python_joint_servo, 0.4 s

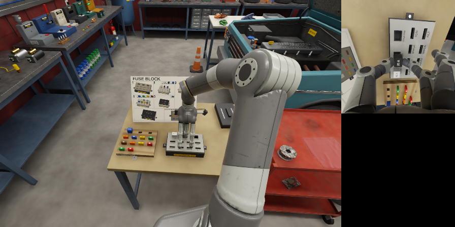R joints 34 34 34 105 -38 62 -171, 563 -55 96, -9 3 -100, -96 26 9, 15, tips 0 -20 175, 30 94 176, 0 19 178, -30 108 170. Torso joints 767. Camera 20 140 790, 70 -14 -70, -20 -98 0
arm.servo_j([0.591, 0.591, 0.598, 1.841, -0.667, 1.081, -2.981])
arm.gripper.move(0.015)
arm.move_thumb(0.000, -0.020, 0.175)
arm.move_index(0.030, 0.094, 0.176)
arm.move_middle(0.000, 0.019, 0.178)
arm.move_ring(-0.030, 0.108, 0.170)
torso.move(0.767)

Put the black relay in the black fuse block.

arm.servo_j([0.579, 0.618, 0.586, 1.838, -0.676, 1.062, -2.965])
arm.gripper.move(0.001)
arm.move_thumb(0.000, 0.001, 0.166)
arm.move_middle(0.000, -0.016, 0.161)
arm.move_ring(-0.030, 0.109, 0.170)
